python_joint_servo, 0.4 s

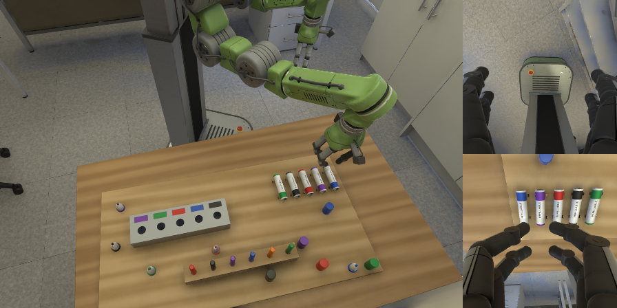R joints 29 15 72 27 111 161 -127, 517 -428 145, -4 7 -100, -89 -46 0, 24, tips 18 -20 147, 18 20 146, -18 20 146, -18 -20 146. L joints -25 -41 90 66 114 155 -132, 384 59 79, 0 0 -100, 0 -100 0, 126, tips 18 74 147, 18 -74 147, -18 -74 147, -18 74 147. Torso joints 655. Base. Camera 354 -933 831, -13 53 -84, 96 26 2
right.servo_j([0.507, 0.266, 1.256, 0.466, 1.935, 2.814, -2.217])
right.gripper.move(0.024)
right.move_thumb(0.018, -0.020, 0.147)
right.move_index(0.018, 0.020, 0.146)
right.move_middle(-0.018, 0.020, 0.146)
right.move_ring(-0.018, -0.020, 0.146)
left.servo_j([-0.428, -0.712, 1.574, 1.155, 1.983, 2.711, -2.302])
left.gripper.move(0.126)
left.move_thumb(0.018, 0.074, 0.147)
left.move_index(0.018, -0.074, 0.147)
left.move_middle(-0.018, -0.074, 0.147)
left.move_ring(-0.018, 0.074, 0.147)
torso.move(0.655)
base.move(0.000, 0.000, 0.000)

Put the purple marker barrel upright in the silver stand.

right.servo_j([0.576, 0.522, 0.852, 0.395, 2.108, 2.770, -2.208])
right.move_thumb(0.018, -0.020, 0.146)
right.move_index(0.018, 0.020, 0.147)
right.move_middle(-0.018, 0.020, 0.147)
right.move_ring(-0.018, -0.020, 0.147)
left.servo_j([-0.428, -0.714, 1.574, 1.157, 1.983, 2.711, -2.302])
